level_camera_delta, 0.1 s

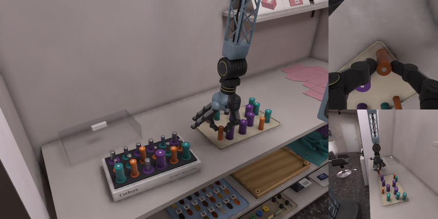R 212 640 888, -7 100 2, -97 -8 22, 19, tips 0 -22 176, 30 116 164, 0 21 177, -30 118 162. Camera 750, -3 52 86, 100 5 0

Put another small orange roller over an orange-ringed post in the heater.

R474458489500500500485t500512496i500493505m500484494r500492506
